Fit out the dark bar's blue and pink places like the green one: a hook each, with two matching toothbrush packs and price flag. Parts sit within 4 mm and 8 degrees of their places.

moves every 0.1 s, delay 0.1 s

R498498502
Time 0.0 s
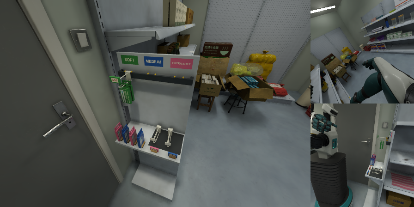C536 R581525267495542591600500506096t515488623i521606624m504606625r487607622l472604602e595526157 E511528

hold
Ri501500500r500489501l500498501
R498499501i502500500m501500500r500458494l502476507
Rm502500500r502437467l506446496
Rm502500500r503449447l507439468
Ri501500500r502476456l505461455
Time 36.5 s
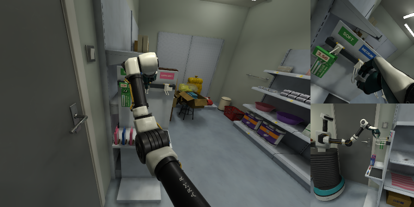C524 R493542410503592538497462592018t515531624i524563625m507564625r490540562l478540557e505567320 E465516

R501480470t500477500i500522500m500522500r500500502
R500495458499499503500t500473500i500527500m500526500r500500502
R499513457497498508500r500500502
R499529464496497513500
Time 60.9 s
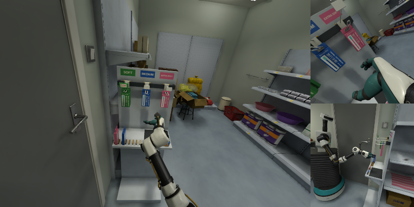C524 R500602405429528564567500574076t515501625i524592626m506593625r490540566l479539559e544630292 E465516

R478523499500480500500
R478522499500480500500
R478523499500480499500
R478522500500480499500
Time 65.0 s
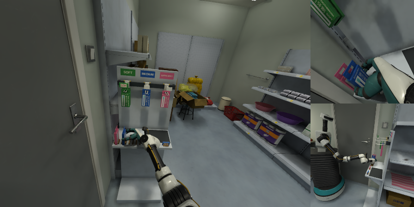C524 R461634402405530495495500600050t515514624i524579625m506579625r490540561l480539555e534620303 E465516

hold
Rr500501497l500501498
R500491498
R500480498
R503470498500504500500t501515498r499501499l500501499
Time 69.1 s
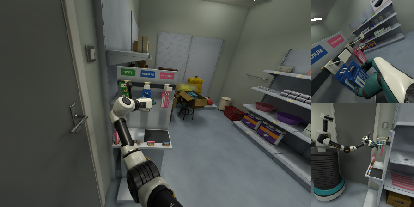C524 R493571417495531595600500505050t516514624i524579625m506579625r490543556l478542551e501596309 E465516

R500499517
R500499511
R499500503
hold
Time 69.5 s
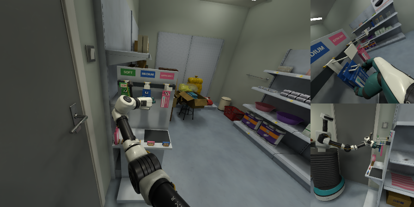C524 R492572422495531595600500505050t516514624i524579625m506579625r490543556l478542551e501591311 E465516

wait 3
Rt500507499i499496500m500496499
Rt499500500i500499500m500499500
Rt500498500i500502500m500502500
Rt500496500i500504500m500504500
Rt500493500i500508500m500509500r500499502l500499501
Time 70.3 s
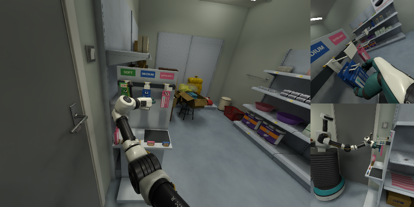C524 R492572422495531595600500505054t516511624i524580625m507580625r490543555l478542551e501591311 E465516

Rr500498506l501498505
Rt499497500m500505500r500499505l500499504
Rm500501500r500499503l501498504
R501499491t499497500i500504500m500504500r500499505l500499504
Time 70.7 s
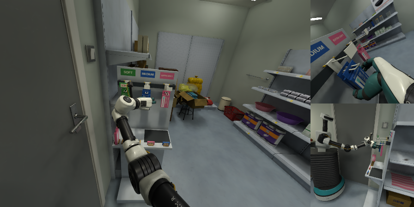C524 R492572422495531595600500505067t515506624i524587625m507588625r490541561l478540555e501591311 E465516

R501501479l501499504
R500506467500498500500t500496500i500504500m500504500r500500504
R497512459500493500500
R495519463500488500500l500500501
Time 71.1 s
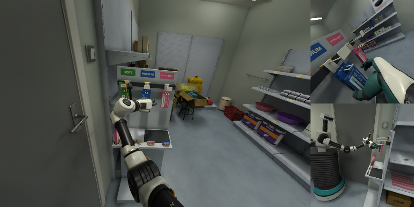C524 R492574413493532595600500508074t515502624i524591625m507592625r490540565l479539559e502604304 E465516

R491522477500484501500
R489523490501481500500
R488524496501480500500
R488523498501480500500
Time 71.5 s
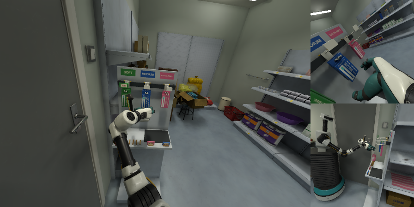C524 R488584405471531590595500531076t515501624i524592625m507592625r490540566l479539560e507617295 E465516

R488523498500480500500
R488523498500479500500
R487523498500479501500
R488522499500480501500
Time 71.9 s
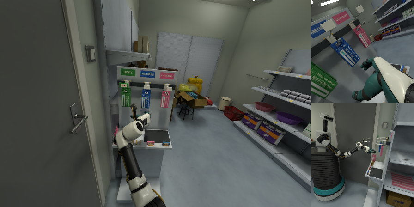C524 R482594404446531578582500557076t515501624i524592625m507592625r490540566l479539560e515625291 E465516

R488523499501480500500
R488523499501480500500
R487523499500480500500
R487522499500480500500
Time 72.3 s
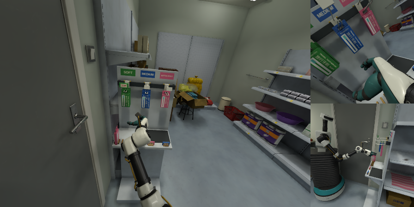C524 R476604404426530560563500578076t515501624i524592625m507592625r490540566l479539560e523628290 E465516

R487524500500479500500
R487524500500479500500
R487523500500480500500
R486523500500480500500
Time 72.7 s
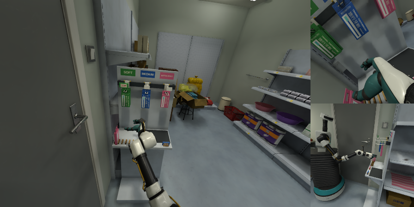C524 R470615403412530536538500592076t515501624i524592625m507592625r490540566l479539560e530629292 E465516

R486523500500480500500
R486523500500480500500
R487522500500481500500
R488518500500483500500
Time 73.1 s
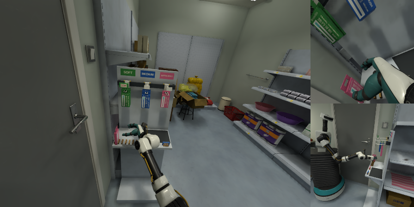C524 R463625403405529510511500599076t515501624i524592625m507592625r490540566l479539560e534624298 E465516

R491513500500487500500
R494507499500491500500
hold
hold
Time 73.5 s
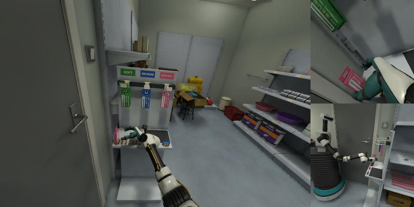C524 R460630402404528495495500600076t515501624i524592625m507592625r490540566l479539560e534620303 E465516

hold
hold
R490501498500500499500
R481504498501500499500
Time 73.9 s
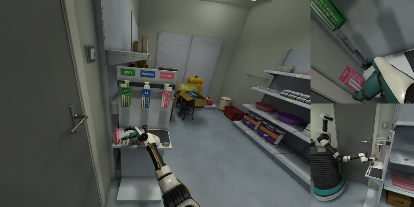C524 R459631402404529495494500600076t515501624i524592625m507592625r490540566l479539560e533620303 E465516

R478504498
R480503498t500501500i500499500
R482503498t500506501i499497501m500498500l500500499
R485503498t500503500i500497500m500497500l500501500
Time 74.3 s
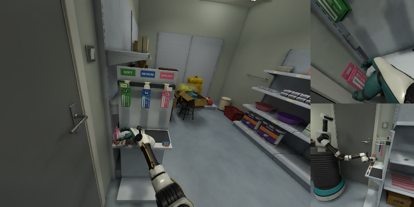C524 R451633402405529495494500600074t515503625i524591626m507592625r490540566l479539559e526618303 E465516

R491501498t500505500
Rt500509500i500496500m500496500r500500497l500501498
Rt500502500i500499500m500498500r499500500l501500500
Rt500503500i500495500m500495500r500500501
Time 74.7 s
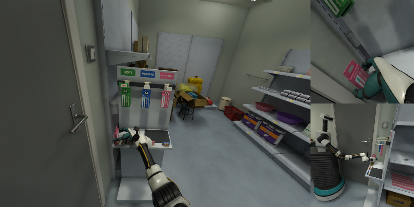C524 R448634402405529495494500600062t515510625i524587626m507588625r490540564l479540558e524618303 E465516

Rt500503500m500495500
Rt500503500i500496500m500495500
Rt500503500i500495500m500495500
Rt500503500i500495500m500495500
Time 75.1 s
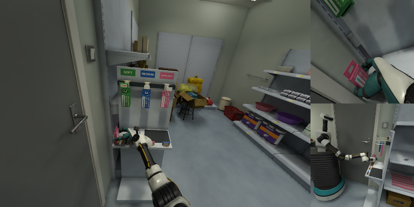C524 R448634402405530495494500600055t515513625i524582626m507582626r490540566l479539559e524618303 E465516

Rt500503500i500495500m500495500
Rt500499500i499500500m500499500
Rt500505499i500498499m500498499r500500499
Rt500511499i500496500m500496499r500500497l500500498
